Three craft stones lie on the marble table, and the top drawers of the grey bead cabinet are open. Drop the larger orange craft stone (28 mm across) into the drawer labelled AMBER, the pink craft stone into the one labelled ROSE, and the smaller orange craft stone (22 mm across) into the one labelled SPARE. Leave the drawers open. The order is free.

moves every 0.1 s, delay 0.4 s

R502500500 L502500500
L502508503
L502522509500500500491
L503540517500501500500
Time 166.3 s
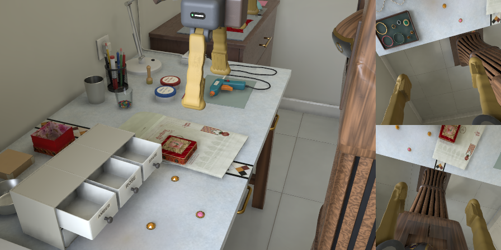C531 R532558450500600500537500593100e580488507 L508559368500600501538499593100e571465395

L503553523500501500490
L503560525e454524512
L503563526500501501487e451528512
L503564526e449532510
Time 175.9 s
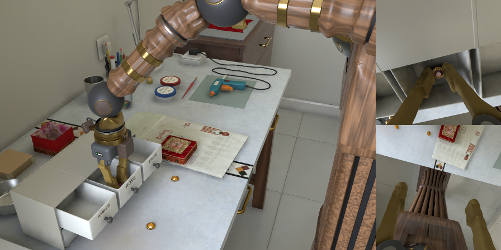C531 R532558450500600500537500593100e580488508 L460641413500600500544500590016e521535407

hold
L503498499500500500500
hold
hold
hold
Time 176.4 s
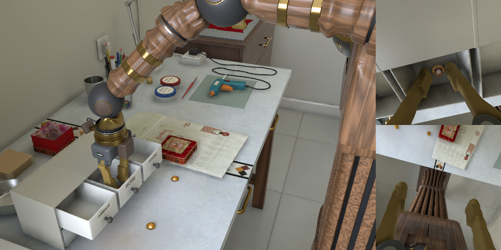C531 R532558450500600500537500593100e580488508 L460641413500600501544499590025e521535407

L503484498
L504469499
L508457499501500501500
L515456500501500502500e507476507
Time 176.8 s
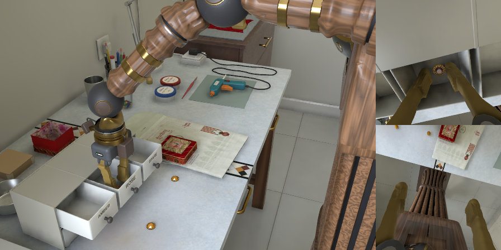C531 R532558450500600500537500593100e580488508 L460641413500600500544500590025e521535407

L524465501502500504500e511473509
L533477502503500505500e511472505
L544493506504500507500e510473501
L552506509505500509505
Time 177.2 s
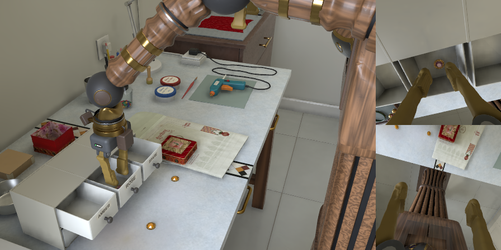C531 R532558450500600500537500593100e580488508 L461631412500600501544500590025e524524409

L556519514505500511500
L554528518505500512508
L548536524505499512500
L540540528506499512500
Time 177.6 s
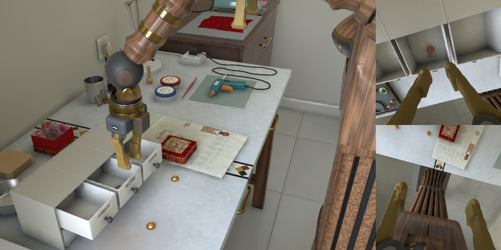C531 R532558450500600500537500593100e580488508 L472625414493600504544500590025e529509409

L529542534506500513500
L519542538506500513500
L508540539505500511500
L501536537504500509503
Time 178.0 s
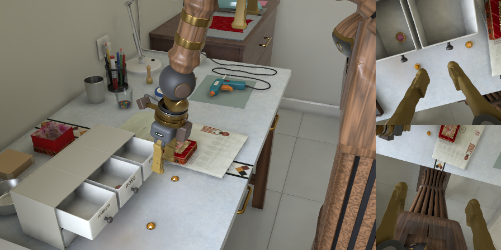C531 R532558450500600500537500593100e580488508 L489634421479597510544500590034e523509400

L495528530503500506503
L494521522502500504500
L495511512
hold
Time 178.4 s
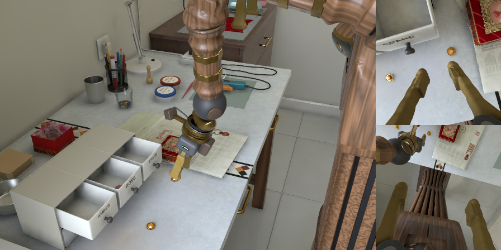C531 R532558450500600500537500593100e580488508 L495649434466593516544500590034e518527400

L500501499500500501500
hold
L502500497
hold
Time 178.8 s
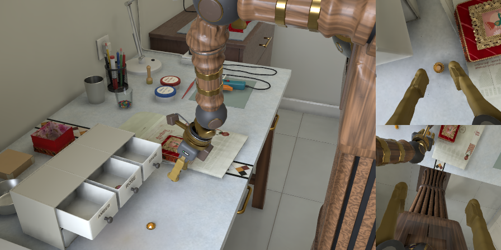C531 R532558450500600500537500593100e580488508 L493655442462591518544500590037e520534404

hold
hold
hold
hold
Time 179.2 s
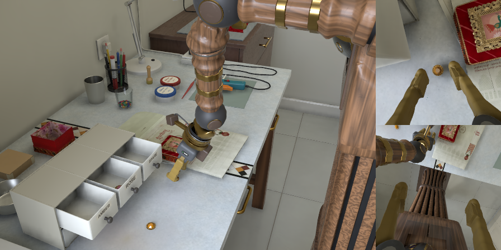C531 R532558450500600500537500593100e580488508 L492656442462590519544500590037e520534404

L502500496
hold
hold
L502500496
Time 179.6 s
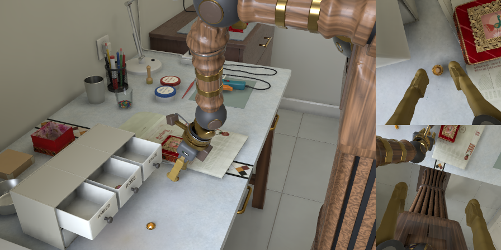C531 R532558450500600500537500593100e580488508 L492656442462590519544500590037e520534404

hold
hold
L497504499501500504495
L492508501503500508491
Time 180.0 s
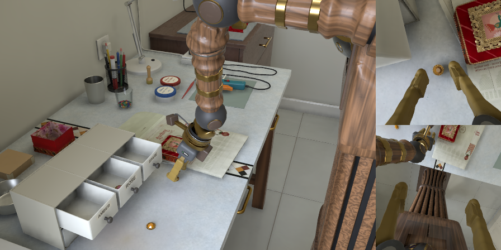C531 R532558450500600500537500593100e580488508 L492656442462590519544500590037e519534404

L492512500
L495512499502500505500
L498509498
hold
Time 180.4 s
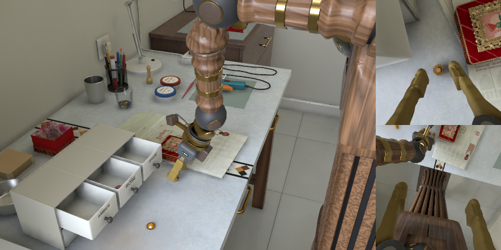C531 R532558450500600500537500593100e580488508 L491656442460590519544500590037e519536403

L501503498500500500484
hold
hold
hold
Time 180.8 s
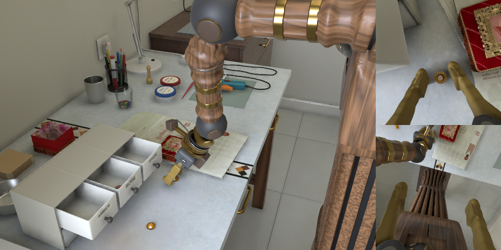C531 R532558450500600500537500593100e580488508 L489659443455587522544500590029e518541402

hold
hold
Le500510498
Le496516489
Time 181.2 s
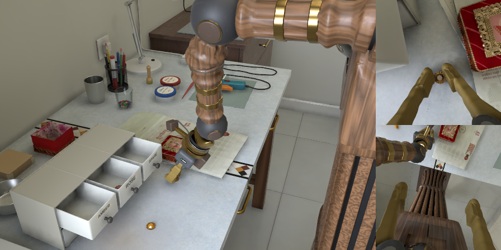C531 R532558450500600500537500593100e580488508 L489660443455587522544500590016e518541402

L501502498e492522478
Le492523474
Le493527472
L505497497e495519476
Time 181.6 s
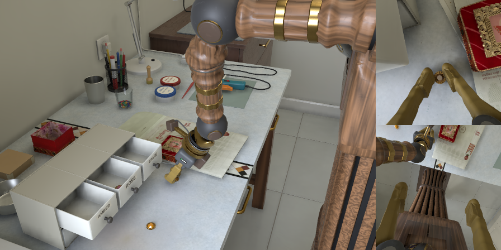C531 R532558450500600500537500593100e580488508 L489660443455587522544500590016e517542400

L512486496e495506481
L519471493499500499500
L524457489498500496500
L523450485497500493500
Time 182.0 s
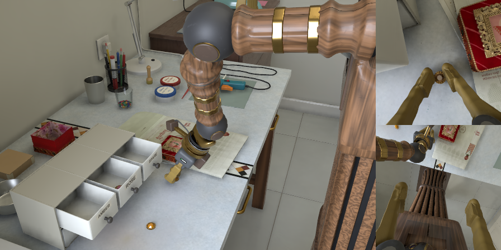C531 R532558450500600500537500593100e580488508 L489660443455587522544500590016e514547389

L514449480495500491500
L501451478494500489500e505444496
L486453478493499487500e508447498
L472455483493499487500e508458497
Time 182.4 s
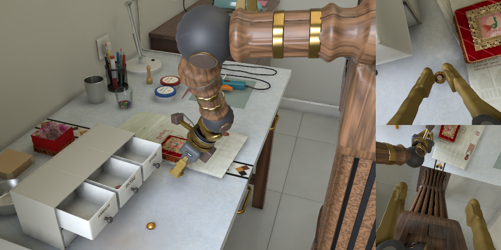C531 R532558450500600500537500593100e580488508 L495650441457588521544500590016e512537384

L461459490494499488500e504479493
L456467497496500489500e498502491
L457480501497500490500
R501499499 L463495503497500492500
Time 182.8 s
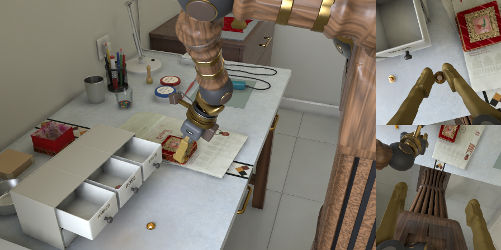C531 R532558450500600500537500593100e580488508 L494634434469594514544501590016e514518380

L471511503
L479524503499500497500
L487535503
L493538501
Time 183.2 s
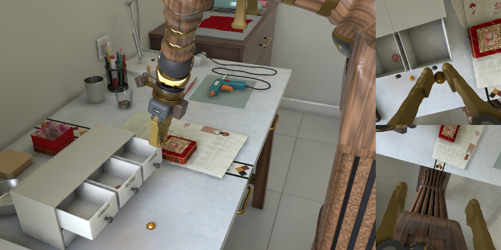C531 R532558450500600500537500593100e580488508 L478624433481598509543500590016e514517376

L498534501500501501500
L501524500
hold
L503504499
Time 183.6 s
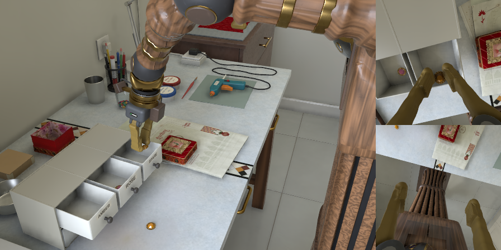C531 R532558450500600500537500593100e580488508 L471632435485599508543500590016e512530379

hold
hold
hold
hold
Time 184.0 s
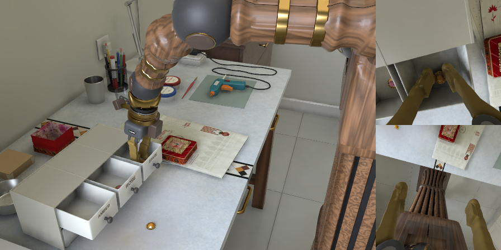C531 R532558450500600500537500593100e580488508 L470641435485599508544500590016e512535381

hold
hold
L502497501
hold
